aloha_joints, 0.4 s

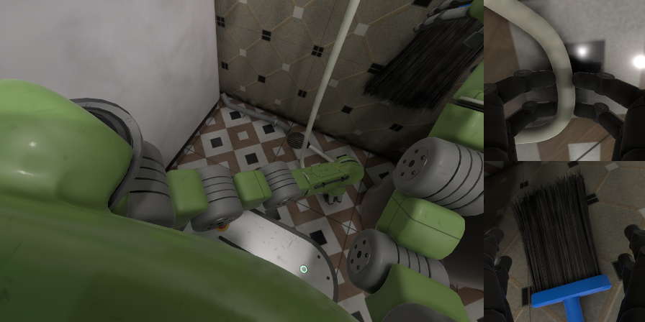R joints -1 40 70 36 121 147 51, 676 -181 587, 55 2 -84, 26 95 19, 126, tips 18 -74 147, 18 74 147, -18 74 147, -18 -74 147. L joints -41 36 14 22 23 -76 101, 498 -178 13, 8 -10 -99, -79 -62 0, 14, tips 18 14 130, 18 -16 131, -18 -14 130, -18 17 129. Torso joints 21. Camera 88 28 847, 40 21 -89, 47 -88 0
[-0.724, 0.630, 0.250, 0.378, 0.396, -1.335, 1.757, 0.11, 0.018, 0.014, 0.130, 0.018, -0.016, 0.131, -0.018, -0.014, 0.130, -0.018, 0.017, 0.129, -0.024, 0.697, 1.220, 0.621, 2.118, 2.562, 0.886, 1.00, 0.018, -0.074, 0.147, 0.018, 0.074, 0.147, -0.018, 0.074, 0.147, -0.018, -0.074, 0.147, 0.021]

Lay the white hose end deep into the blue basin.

[-0.712, 0.426, 0.531, 0.473, 0.488, -1.568, 1.831, 0.00, 0.018, -0.003, 0.117, 0.018, 0.014, 0.108, -0.018, 0.015, 0.109, -0.018, -0.012, 0.110, -0.025, 0.696, 1.221, 0.621, 2.118, 2.562, 0.886, 1.00, 0.018, -0.074, 0.147, 0.018, 0.074, 0.147, -0.018, 0.074, 0.147, -0.018, -0.074, 0.147, 0.021]
